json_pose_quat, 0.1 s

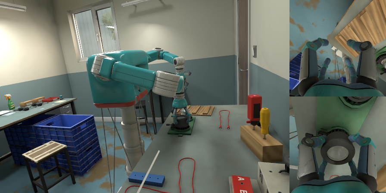R 344 -55 69, 1 -2 -100, 84 -53 2, 70, tips 0 -41 122, 42 0 122, 0 43 122, -42 0 123. L 305 396 155, -1 1 -100, 99 -17 -1, 63, tips 0 38 123, 38 0 123, 0 -38 123, -38 0 123. Base. Camera 473 -1022 453, -31 92 -23, 95 29 -13
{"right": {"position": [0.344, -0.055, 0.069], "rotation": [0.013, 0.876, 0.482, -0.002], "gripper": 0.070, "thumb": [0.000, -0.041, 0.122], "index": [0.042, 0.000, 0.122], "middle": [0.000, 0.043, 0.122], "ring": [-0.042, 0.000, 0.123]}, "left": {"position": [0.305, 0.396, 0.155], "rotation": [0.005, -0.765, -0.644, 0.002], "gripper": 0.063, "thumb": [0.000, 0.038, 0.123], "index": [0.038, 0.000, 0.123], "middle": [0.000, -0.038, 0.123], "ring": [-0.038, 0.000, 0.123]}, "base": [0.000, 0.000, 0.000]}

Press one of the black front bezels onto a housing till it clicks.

{"right": {"position": [0.343, -0.055, 0.057], "rotation": [0.013, 0.876, 0.481, -0.004], "gripper": 0.056, "thumb": [0.000, -0.012, 0.113], "index": [0.002, 0.000, 0.107], "middle": [0.000, 0.001, 0.106], "ring": [-0.001, 0.000, 0.106]}, "left": {"position": [0.306, 0.396, 0.155], "rotation": [0.006, -0.765, -0.644, 0.002], "gripper": 0.064, "middle": [0.000, -0.039, 0.123]}}
